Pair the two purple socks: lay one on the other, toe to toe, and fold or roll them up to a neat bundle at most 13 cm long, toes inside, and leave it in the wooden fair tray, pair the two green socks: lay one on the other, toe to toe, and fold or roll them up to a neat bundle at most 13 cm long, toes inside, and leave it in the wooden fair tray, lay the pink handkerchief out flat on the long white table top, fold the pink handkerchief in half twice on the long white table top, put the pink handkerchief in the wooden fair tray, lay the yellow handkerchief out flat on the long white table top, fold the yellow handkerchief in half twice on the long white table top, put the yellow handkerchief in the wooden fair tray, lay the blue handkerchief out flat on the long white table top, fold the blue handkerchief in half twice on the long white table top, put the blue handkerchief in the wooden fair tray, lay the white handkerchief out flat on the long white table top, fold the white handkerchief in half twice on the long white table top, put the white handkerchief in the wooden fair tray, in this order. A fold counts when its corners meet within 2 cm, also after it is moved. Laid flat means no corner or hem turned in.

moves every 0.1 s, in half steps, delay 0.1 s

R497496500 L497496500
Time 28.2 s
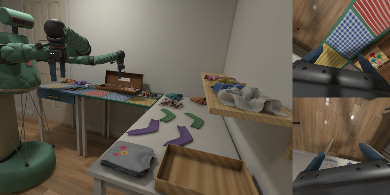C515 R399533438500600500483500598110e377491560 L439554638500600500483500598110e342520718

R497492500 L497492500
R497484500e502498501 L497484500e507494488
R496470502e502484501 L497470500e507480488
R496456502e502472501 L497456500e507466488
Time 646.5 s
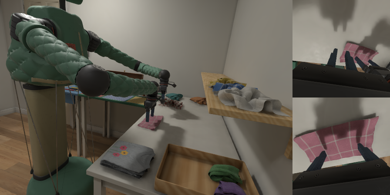C515 R516601503500600500468500405100e452523396 L538581546504595470486470406025e474520673

R513518506 L446466554480478496500
R509522505 L437472552483480496500
R503516503 L454482532488488498500
L482492509
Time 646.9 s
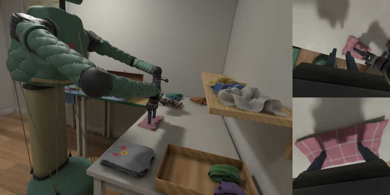C515 R518605505500600500468500405100e453525399 L528575556511591460497460409030e460511688

hold
L501500498500500500500
L498498499
hold
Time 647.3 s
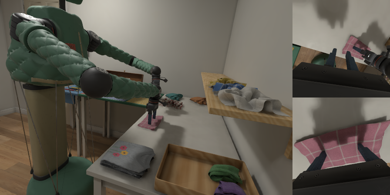C515 R519606504500600500468500405100e453525399 L528576556510591459497459409030e460511688

L496494499
L496494499
R496496499
hold
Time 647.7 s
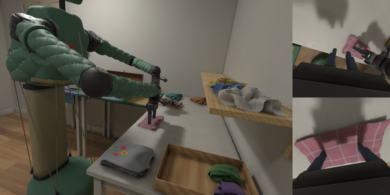C515 R518605505500600500468500405100e453525399 L528575556511591459497459409030e460511688

R498496499 L498496499
hold
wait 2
R497500500
R497502500
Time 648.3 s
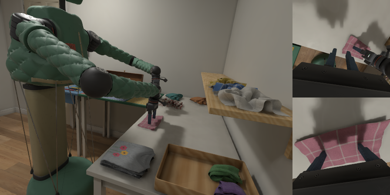C515 R518605505500600500468500405100e453525399 L528575556510591459497459409030e460511688

R497502500
R497502497
R497502497
R498502499
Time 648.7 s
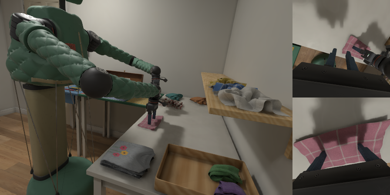C515 R518606505500600500468500405100e452525399 L528575556510591459497459409030e460511688

hold
hold
R498502499500498500500
R500502497500486500500
R503502497500472500500
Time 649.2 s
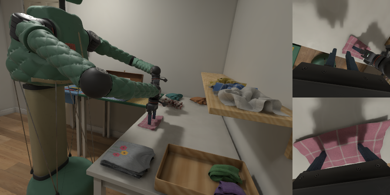C515 R519606505500600500471500404100e453525399 L528575556510591459497459409030e460511688

R504502495500464500500
R503502497500462500500
R503500497500462500500
R503500497500462500500
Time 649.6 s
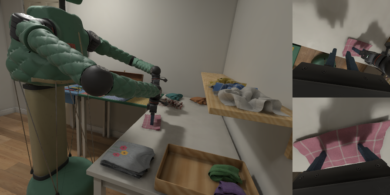C515 R520606504500600500496500400100e454523400 L528575556510591459497459409030e460511688

R501502496500462500500
R501502496500462500500
R501502496500462500500
R500500497500462500500
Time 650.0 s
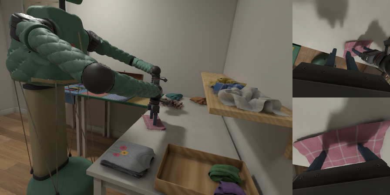C515 R521606504500600500522500403100e455520400 L528575556510591459497459409030e460511688

R500500497500462500500
R500502497500462500500
R500502497500464500500
R497502497500464500500
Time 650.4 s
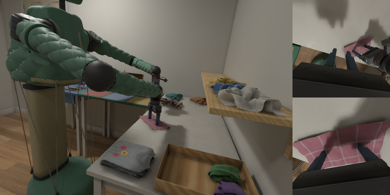C515 R521606503500600500547500412100e456518400 L528575556510591459497459409030e460511688

R497502497500464500500
R500502497500466500500
R500500497500466500500
R498502496500464500500
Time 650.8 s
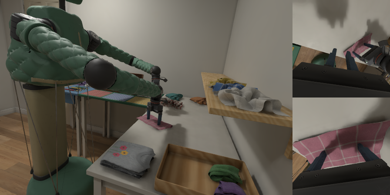C515 R521606503500600500565500424100e456517400 L528575556510591459497459409030e460511688

R497502497500464500500
R497502497500464500500
R497502497500464500500
R497502497500464500500
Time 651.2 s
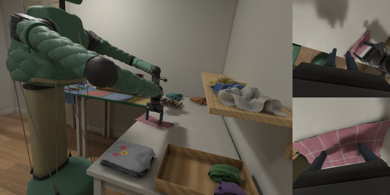C515 R521606503500600500582500442100e457515400 L528575556510591459497459409030e460511688

R498502499500464500500
R498502499500466500500
R497502497500478500500
hold
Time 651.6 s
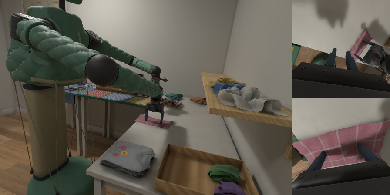C515 R522606503500600500593500463100e458513400 L528575556510591459497459409030e460511688

hold
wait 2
R490500500
R487502500
R486502502
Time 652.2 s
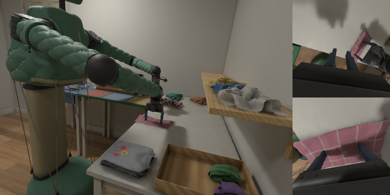C515 R521606503500600500594500465100e458513400 L528575556510591459497459409030e460511688

R487502503
hold
hold
hold
